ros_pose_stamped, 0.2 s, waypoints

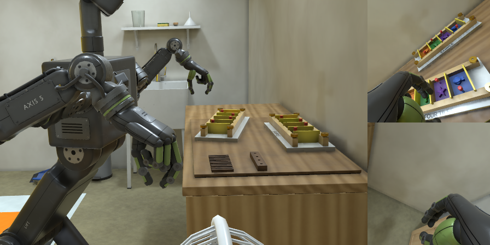R 369 -455 187, 0 0 -100, 100 9 0, 14, tips 15 32 124, 24 61 126, 7 62 125, -10 40 66, -21 39 60. L 188 617 195, 0 0 -100, -96 -28 0, 45, tips 15 -17 124, 23 -77 125, 6 -77 125, -10 -40 66, -22 -39 59. Base. Camera 624 -1144 445, -27 94 -21, 96 27 -3
right_pose: {position: {x: 0.3690, y: -0.4549, z: 0.1869}, orientation: {x: 0.676, y: 0.737, z: 0.001, w: 0.001}}
right_gripper: {position: 0.0141}
right_thumb: {thumb_x: 0.0148, thumb_y: 0.0324, thumb_z: 0.1241}
right_index: {index_x: 0.0237, index_y: 0.0613, index_z: 0.1257}
right_middle: {middle_x: 0.0066, middle_y: 0.0617, middle_z: 0.1253}
right_ring: {ring_x: -0.0095, ring_y: 0.0399, ring_z: 0.0660}
right_little: {little_x: -0.0214, little_y: 0.0388, little_z: 0.0596}
left_pose: {position: {x: 0.1877, y: 0.6169, z: 0.1952}, orientation: {x: -0.801, y: 0.598, z: 0.002, w: 0.001}}
left_gripper: {position: 0.0454}
left_thumb: {thumb_x: 0.0148, thumb_y: -0.0165, thumb_z: 0.1239}
left_index: {index_x: 0.0234, index_y: -0.0767, index_z: 0.1252}
left_middle: {middle_x: 0.0064, middle_y: -0.0772, middle_z: 0.1251}
left_ring: {ring_x: -0.0096, ring_y: -0.0403, ring_z: 0.0656}
left_little: {little_x: -0.0217, little_y: -0.0389, little_z: 0.0593}
base: {forward: 0.0000, left: 0.0000, turn_left: 0.000}

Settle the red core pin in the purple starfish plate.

finished: true
